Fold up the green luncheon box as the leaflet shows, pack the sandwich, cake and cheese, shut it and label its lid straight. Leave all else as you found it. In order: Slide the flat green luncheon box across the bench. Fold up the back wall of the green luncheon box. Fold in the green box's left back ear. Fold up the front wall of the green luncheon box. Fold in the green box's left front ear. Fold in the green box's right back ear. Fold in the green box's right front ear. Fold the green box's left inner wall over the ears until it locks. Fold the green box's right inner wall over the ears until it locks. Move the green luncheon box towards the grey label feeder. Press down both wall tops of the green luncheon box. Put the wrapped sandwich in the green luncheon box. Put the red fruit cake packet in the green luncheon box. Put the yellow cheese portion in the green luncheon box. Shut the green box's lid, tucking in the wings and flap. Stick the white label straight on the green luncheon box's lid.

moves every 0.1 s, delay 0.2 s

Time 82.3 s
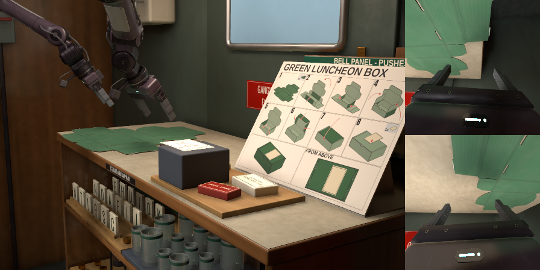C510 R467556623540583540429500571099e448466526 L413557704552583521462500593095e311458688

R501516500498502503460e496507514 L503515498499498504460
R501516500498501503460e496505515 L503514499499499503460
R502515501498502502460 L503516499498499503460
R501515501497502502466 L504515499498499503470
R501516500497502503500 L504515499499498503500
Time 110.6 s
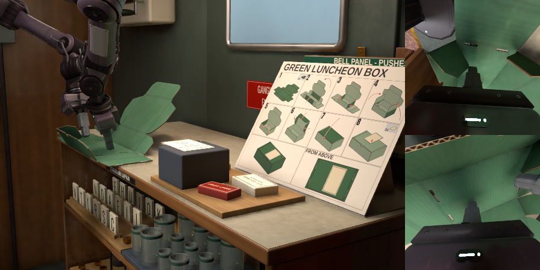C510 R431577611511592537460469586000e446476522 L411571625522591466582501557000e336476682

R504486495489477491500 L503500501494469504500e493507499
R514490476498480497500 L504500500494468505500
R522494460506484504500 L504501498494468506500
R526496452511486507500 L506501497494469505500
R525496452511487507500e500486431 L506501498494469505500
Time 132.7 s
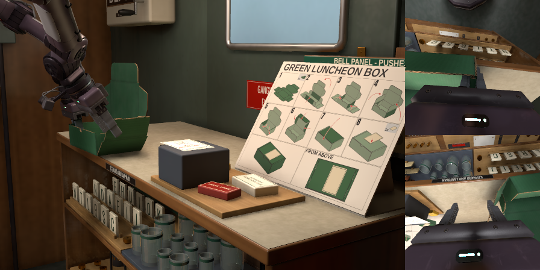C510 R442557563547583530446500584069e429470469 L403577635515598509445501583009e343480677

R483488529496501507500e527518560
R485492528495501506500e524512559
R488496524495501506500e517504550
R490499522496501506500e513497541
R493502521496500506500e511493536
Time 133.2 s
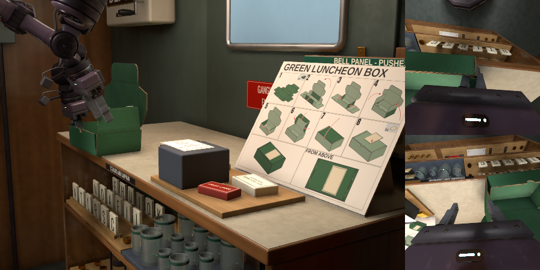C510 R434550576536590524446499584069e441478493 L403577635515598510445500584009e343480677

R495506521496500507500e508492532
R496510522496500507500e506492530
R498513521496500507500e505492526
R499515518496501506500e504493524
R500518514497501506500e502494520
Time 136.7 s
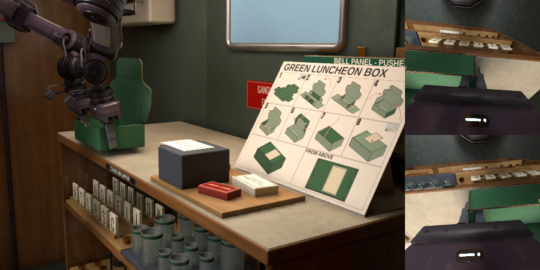C510 R437572593515598509448500585009e445478520 L408573637515598509448500585011e346478677

R504498500 L505498501
hold
R499499500
hold
hold
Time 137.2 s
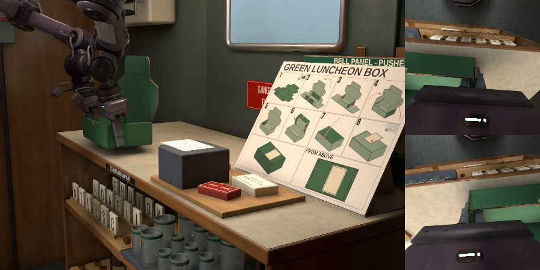C510 R441571593515598509449500586009e446476518 L413572637515598509449500586009e349477676

R499499499500501500500
B500497500
B501487500
B501474500
B502461501
L503499494 B503452500
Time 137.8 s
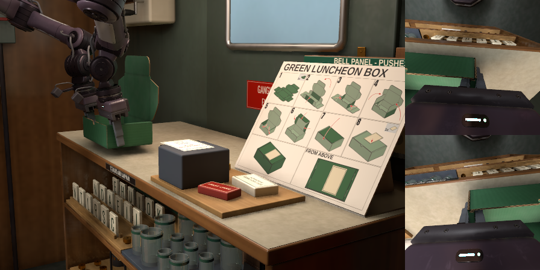C510 R441571592516598509450500586009e447476517 L413572636515598508449501586009e350477674

L502499496501500500500 B503446500
B503445500
B503448501
B502455501
B501465501
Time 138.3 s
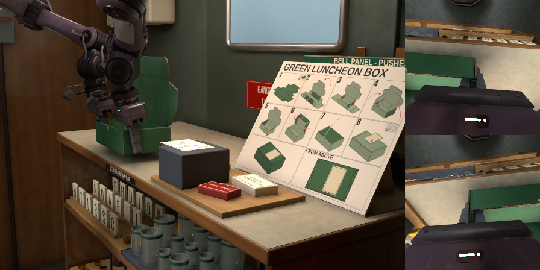C510 R455571571515598509450500586009e462476495 L427572616515598509449500586009e365477652

B501477500
B501490500
hold
hold
hold
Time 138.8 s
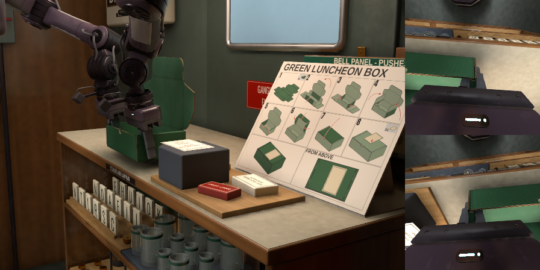C510 R466571555515598510449499586009e472476482 L438571599515598509449500586009e373477639

hold
hold
hold
hold
hold
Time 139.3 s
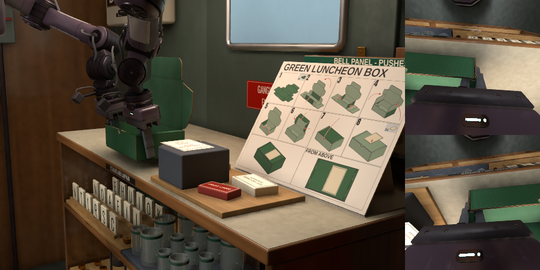C510 R466571556516598509449500586009e471476482 L438572601515598509449500586009e374477639

hold
R499505500 L499505500
R499511499 L499511499
R499513499 L499513499
R500511499 L499512499
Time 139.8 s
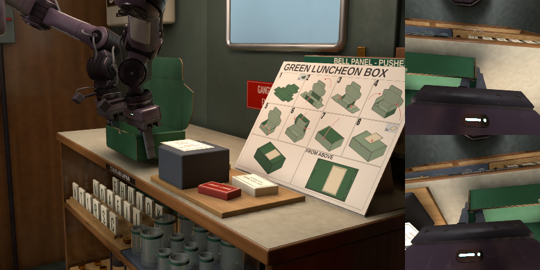C510 R466572556515598509449500586009e471477482 L438573600515598509449500586009e374478639

R500506499 L499507499
R499502499500500500521 L499502500500500500521
hold
hold
hold
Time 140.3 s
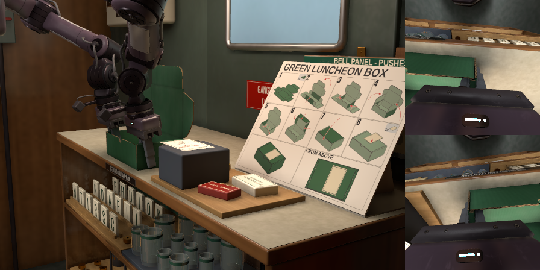C510 R466577556515598509449500586009e470479482 L438577600515598509449500586009e374480638

L499500499
hold
R499496500 L499497499
R500483500499500499500 L500483499501500500500
R501469500498499499500 L502467499502499501500
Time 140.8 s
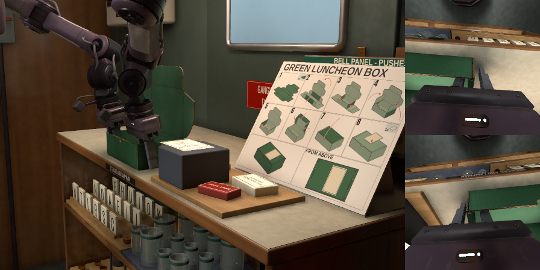C510 R466577556515598509449500586030e470479482 L438577601515598509449500586030e374480638

R501462500498499499500e506482504 L502459500502498502500e510483501
R503463501498499499500 L503461500502499502500e512482500
R511472508 L515472506e515483497
R518483514499500500470 L524485511501500501470e518482495
R517495513 L521496511e515488494
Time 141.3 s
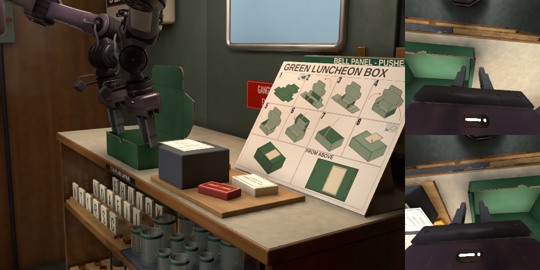C510 R467562556517598507448503585030e473472483 L439562600513598511448497585030e377473639

R510504508 L513504506e508496496
R503508503 L504508501
R498510501 L499509499
R498513500 L498513498
R499515499 L499515499
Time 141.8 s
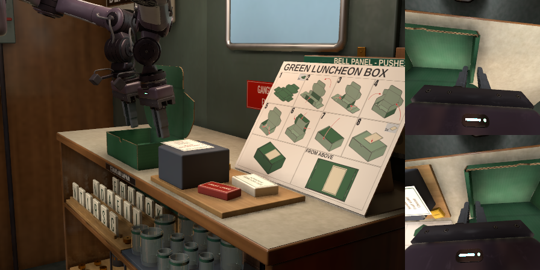C510 R474560562517598506448504585007e473471488 L448560605512599512448496585015e383469637

R500513498 L499515500
hold
R501512499
hold
hold
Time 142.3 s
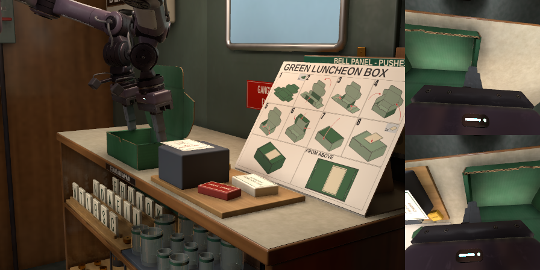C510 R473562562518598506448504585000e472472489 L448562604513598513448496585000e383470636

R504491492500496501500 L496496506499504498510
R508472484500491501500 L493481512498510496509
R514466471499485500500 L489476520497518492500
R515470460499478500510e503477455 L482482522497524489508
R519478455499474501508e499478451 L480489524497527488500
